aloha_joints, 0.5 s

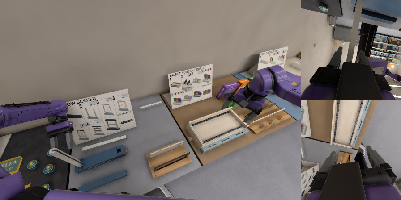R joints 148 69 32 106 75 100 -145, 465 -389 322, 0 0 -100, -64 -77 0, 94. L joints 126 62 10 88 13 -136 72, 278 430 224, -83 -37 -41, 41 -91 -1, 52. Torso joints 840. Base. Camera 128 5 773, 66 4 -75, 6 -100 0
[2.194, 1.078, 0.179, 1.539, 0.219, -2.371, 1.262, 0.56, 2.578, 1.210, 0.559, 1.854, 1.312, 1.753, -2.526, 1.00, 0.840, 0.000, 0.000, 0.000]

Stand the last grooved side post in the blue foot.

[2.164, 1.017, 0.181, 1.469, 0.294, -2.416, 1.248, 0.56, 2.576, 1.209, 0.559, 1.852, 1.313, 1.752, -2.526, 1.00, 0.840, 0.000, 0.000, 0.000]
